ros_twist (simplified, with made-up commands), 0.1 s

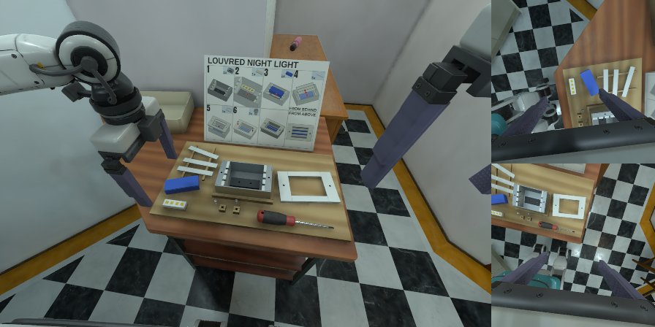R 305 -213 1113, 0 0 -100, 0 -100 0, 128. L 407 222 954, 0 0 -100, 100 -8 0, 128. Base. Head 4 48. Camera 148 5 1299, 67 4 -74, 6 -100 0

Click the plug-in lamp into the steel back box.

right_twist: {linear: {x: 0.000, y: 0.000, z: 0.000}, angular: {x: 0.00, y: 0.00, z: 0.00}}
right_gripper: {position: 0.128}
left_twist: {linear: {x: -0.004, y: 0.000, z: -0.170}, angular: {x: 0.00, y: 0.00, z: 0.00}}
left_gripper: {position: 0.088}
cmd_vel: {linear: {x: 0.000, y: 0.000}, angular: {z: 0.00}}
head: {pan: 0.00, tilt: 0.00}
